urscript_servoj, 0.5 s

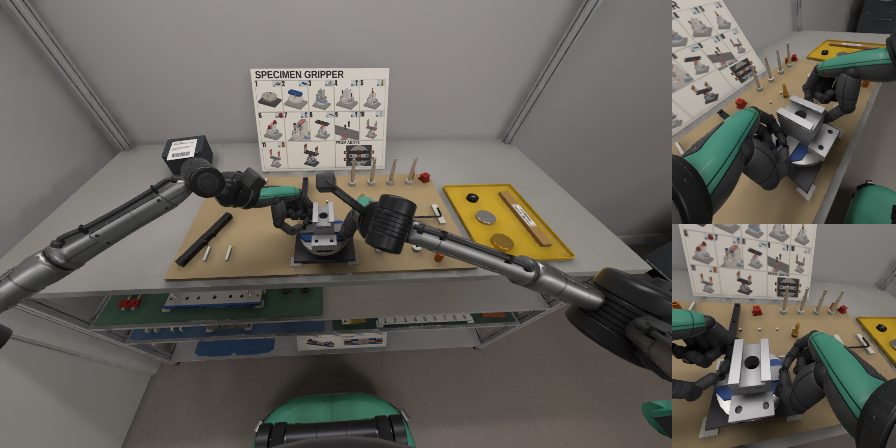R joints 54 40 -63 128 19 -88 106, 478 -43 71, 20 41 -89, 90 -44 0, 0, tips 17 37 106, 19 56 107, 7 43 69, -10 41 62, -22 40 56. L joints 57 49 -55 109 79 -56 22, 479 47 73, -26 -38 -89, -82 57 0, 0, tips 17 -37 106, 20 -56 108, 6 -43 69, -10 -41 62, -22 -40 56. Torso joints 227. Base. Head -3 40. Camera 146 -5 456, 67 -4 -74, -5 -100 1
servoj([0.9399, 0.7055, -1.1012, 2.2278, 0.3323, -1.5295, 1.8493]) # right
rq_move(255) # right
set_thumb([0.017, 0.037, 0.106]) # right
set_index([0.019, 0.056, 0.107]) # right
set_middle([0.007, 0.043, 0.069]) # right
set_ring([-0.010, 0.041, 0.062]) # right
set_little([-0.022, 0.040, 0.056]) # right
servoj([0.9956, 0.8477, -0.9645, 1.9006, 1.3793, -0.9801, 0.3790]) # left
rq_move(255) # left
set_thumb([0.017, -0.037, 0.106]) # left
set_index([0.020, -0.056, 0.108]) # left
set_middle([0.006, -0.043, 0.069]) # left
set_ring([-0.010, -0.041, 0.062]) # left
set_little([-0.022, -0.040, 0.056]) # left
set_torso([0.227])
set_base([0.000, 0.000, 0.0000])
set_head([-0.0517, 0.6955])

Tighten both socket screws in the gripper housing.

servoj([0.9430, 0.7385, -1.0953, 2.2308, 0.3757, -1.4563, 1.7839]) # right
rq_move(249) # right
set_thumb([0.017, 0.034, 0.106]) # right
set_index([0.019, 0.058, 0.107]) # right
set_ring([-0.010, 0.041, 0.061]) # right
set_little([-0.021, 0.040, 0.056]) # right
servoj([0.9714, 0.8667, -0.9615, 1.9593, 1.2739, -0.9663, 0.5219]) # left
rq_move(247) # left
set_thumb([0.017, -0.033, 0.106]) # left
set_index([0.020, -0.060, 0.108]) # left
set_middle([0.006, -0.043, 0.070]) # left
set_little([-0.021, -0.040, 0.056]) # left
